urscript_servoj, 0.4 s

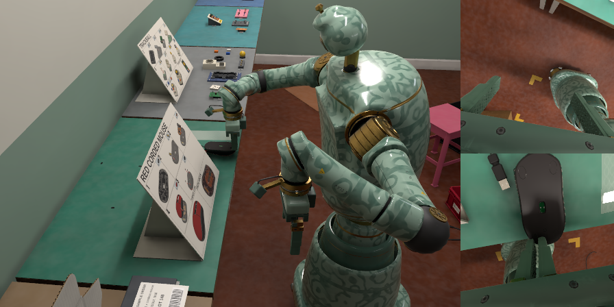R joints 73 41 -63 119 128 -139 -51, 438 -180 49, -5 -4 -100, -9 -100 4, 6. L joints 144 97 -106 126 160 -147 91, 339 441 197, 0 0 -100, 0 -100 0, 110. Torso joints 226. Base. Camera 502 1223 903, -3 -85 -53, -100 4 -1
servoj([1.2762, 0.7122, -1.1071, 2.0686, 2.2331, -2.4252, -0.8916]) # right
rq_move(242) # right
servoj([2.5049, 1.6972, -1.8483, 2.1960, 2.7945, -2.5649, 1.5842]) # left
rq_move(0) # left
set_torso([0.226])
set_base([0.000, 0.000, 0.0000])

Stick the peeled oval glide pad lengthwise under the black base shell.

servoj([1.2802, 0.7114, -1.1080, 2.0657, 2.2368, -2.4258, -0.8917]) # right
rq_move(207) # right
